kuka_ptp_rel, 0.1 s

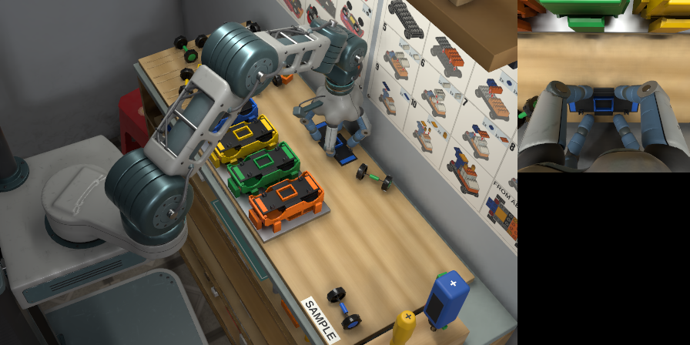R joints 50 -68 43 79 1 56 -33, 620 18 38, 3 0 -100, 64 77 2, 58, tips 0 -39 158, 38 0 157, 0 38 157, -39 0 157. Torso joints 545. Base. Camera 51 -813 1135, 26 57 -78, 91 -42 0

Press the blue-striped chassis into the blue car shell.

PTP_REL {A1 -0.04, A2 0.06, A3 0.04, A4 -0.05, A5 -0.01, A6 0.02, A7 -0.01}
GRIP(58.0)
